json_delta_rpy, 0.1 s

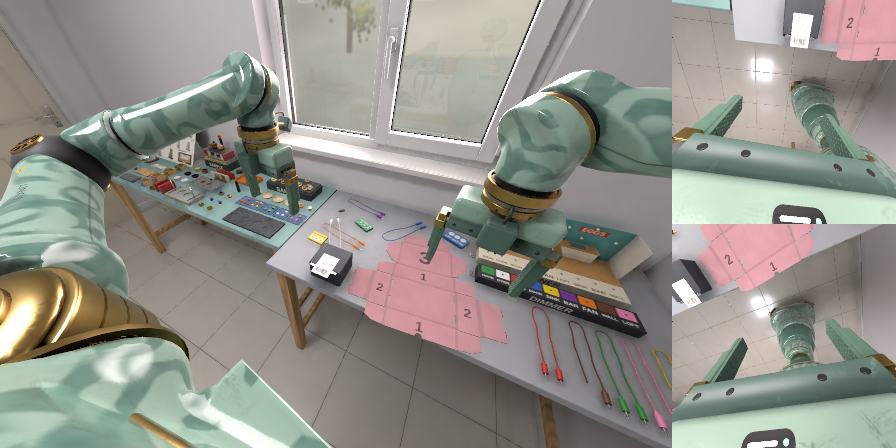R 413 4 398, 1 1 -100, 0 -100 -1, 110. L 367 391 405, 0 0 -100, 0 -100 0, 110. Base. Head 35 40. Camera 109 48 672, 63 44 -64, 57 -82 0

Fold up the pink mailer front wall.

{"base": {"forward": 13.3, "left": -5.5, "turn_left": 0.9}}
